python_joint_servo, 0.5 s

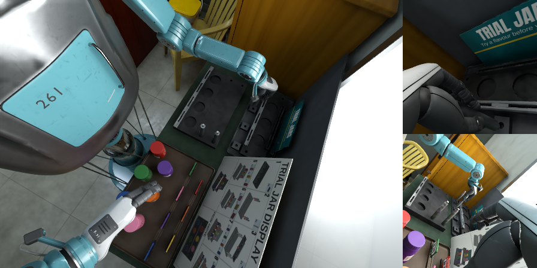R joints 0 44 -12 129 79 -62 -40, 319 -142 1088, 11 32 -94, 29 89 34, 96, tips 15 -12 123, 21 106 124, 4 106 125. L joints 18 24 -8 86 -2 -74 49, 500 403 954, 0 0 -100, -74 -67 0, 10, tips 16 -34 124, 21 -58 125, 4 -60 125. Torso joints 490. Base. Camera 425 -88 1578, -10 35 -93, 89 45 7
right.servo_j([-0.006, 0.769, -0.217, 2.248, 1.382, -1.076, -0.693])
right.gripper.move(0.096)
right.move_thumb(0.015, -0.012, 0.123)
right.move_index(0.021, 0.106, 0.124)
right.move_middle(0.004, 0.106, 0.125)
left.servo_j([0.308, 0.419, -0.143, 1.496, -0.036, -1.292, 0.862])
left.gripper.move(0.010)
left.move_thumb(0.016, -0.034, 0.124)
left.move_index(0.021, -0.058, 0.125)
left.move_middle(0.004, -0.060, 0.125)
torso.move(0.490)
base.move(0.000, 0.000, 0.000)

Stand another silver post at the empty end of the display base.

left.servo_j([0.030, 0.550, 0.032, 1.803, 0.092, -1.348, 0.826])
left.gripper.move(0.000)
left.move_thumb(0.017, -0.043, 0.122)
left.move_index(0.021, -0.052, 0.123)
left.move_middle(0.004, -0.057, 0.124)
